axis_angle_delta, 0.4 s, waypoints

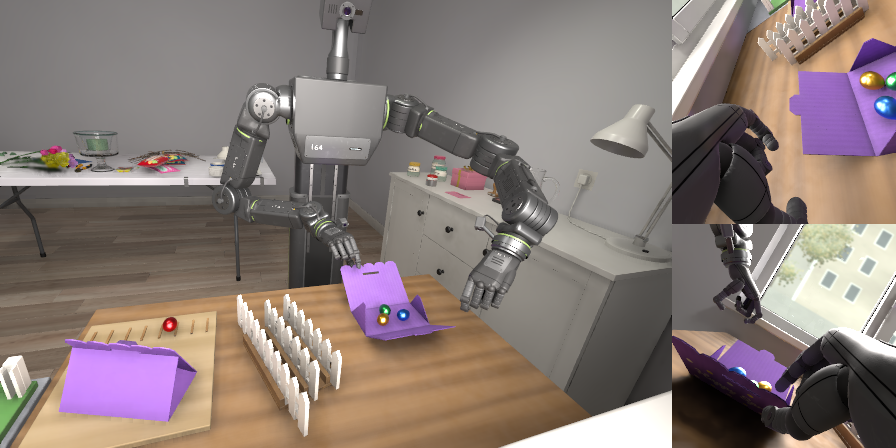R 386 0 65, 58 34 -74, 76 8 64, 7, tips 13 25 104, 13 54 105, 5 37 62, -9 34 56, -18 33 50. L 608 166 86, -6 -3 -100, -49 87 0, 31, tips 12 -9 91, 13 -69 91, 5 -37 62, -9 -33 56, -18 -33 50. Base. Camera 1037 -229 424, -91 24 -35, 23 97 7

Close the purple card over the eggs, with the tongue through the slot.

right position: 1.4 0.1 1.2; rotation: -0.05 1.00 -0.07 9.3; gripper: 0.0; thumb: 0.0 0.7 0.0; index: 0.1 -0.8 0.0; middle: 0.0 0.0 0.0; ring: 0.0 0.0 0.0; little: 0.0 0.0 0.0
left position: 0.0 0.0 0.0; middle: 0.0 0.1 0.1; ring: 0.0 0.0 0.0; little: 0.1 0.0 0.0
base: 0.0 0.0 0.0
